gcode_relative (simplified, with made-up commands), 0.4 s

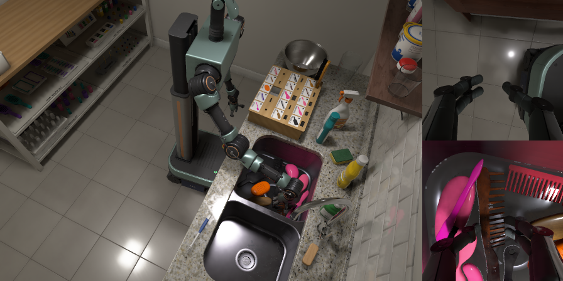R 588 -432 733, 0 1 -100, -99 -13 0, 37, tips 0 -27 145, 12 27 147, -12 27 147. L 132 352 386, 7 13 -99, -2 -99 -13, 32, tips 0 25 145, 12 -24 147, -12 -23 146. Base. Camera 370 -1099 2193, -15 53 -84, 95 32 4

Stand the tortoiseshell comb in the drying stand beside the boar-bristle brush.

T1 G91 G1 X-0.5 Y8.5 Z38.6 A-0.5 B-0.1 C0.5 S22.1
T2 G91 G1 X0.0 Y0.0 Z0.0 A0.0 B0.0 C0.0 S32.4
